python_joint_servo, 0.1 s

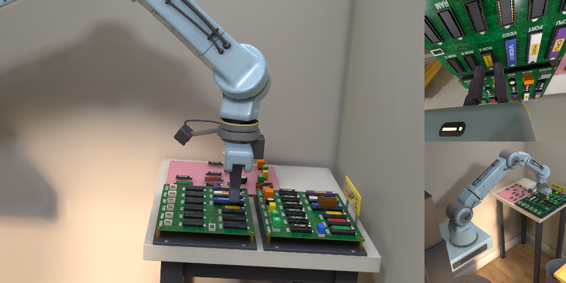R joints 2 56 0 74 -15 58 -18, 691 -19 52, 0 1 -100, 0 100 1, 18. Torso joints 420. Camera 630 -1143 416, 2 97 -24, 100 0 6
arm.servo_j([0.028, 0.984, -0.008, 1.288, -0.257, 1.018, -0.319])
arm.gripper.move(0.018)
torso.move(0.420)

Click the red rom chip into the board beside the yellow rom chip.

arm.servo_j([-0.040, 0.947, -0.012, 1.309, -0.258, 1.038, -0.268])
